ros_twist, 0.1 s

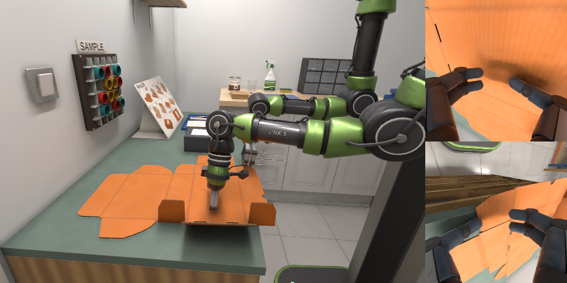R 413 -182 837, 12 49 -86, -7 87 49, 41, tips 0 -30 130, 12 28 130, -12 28 130. L 539 5 834, 8 -40 -91, 3 92 -40, 39, tips 0 28 128, 12 -28 130, -12 -28 130. Base. Camera 547 570 1240, -1 -93 -38, -100 -1 3

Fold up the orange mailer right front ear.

right_twist: {linear: {x: -0.001, y: -0.007, z: 0.034}, angular: {x: 0.00, y: 0.00, z: 0.00}}
right_gripper: {position: 0.039}
right_thumb: {thumb_x: 0.000, thumb_y: 0.000, thumb_z: 0.000}
right_index: {index_x: 0.000, index_y: 0.000, index_z: 0.000}
right_middle: {middle_x: 0.000, middle_y: 0.000, middle_z: 0.000}
left_twist: {linear: {x: 0.000, y: 0.000, z: 0.000}, angular: {x: 0.00, y: 0.00, z: 0.00}}
left_gripper: {position: 0.059}
left_thumb: {thumb_x: 0.000, thumb_y: 0.000, thumb_z: 0.000}
left_index: {index_x: 0.000, index_y: 0.000, index_z: 0.000}
left_middle: {middle_x: 0.000, middle_y: 0.000, middle_z: 0.000}
cmd_vel: {linear: {x: 0.000, y: 0.000}, angular: {z: 0.00}}
